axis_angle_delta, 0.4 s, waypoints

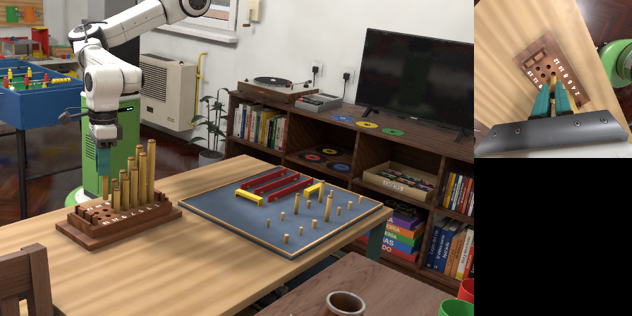R 576 -500 161, 0 0 -100, -92 39 0, 14. Base. Camera 1621 -1225 658, -61 72 -33, 74 66 8

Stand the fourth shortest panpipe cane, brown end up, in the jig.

position: 0.0 0.0 -2.4; rotation: -0.93 -0.19 -0.32 0.2; gripper: 0.0
base: 0.0 0.0 0.0
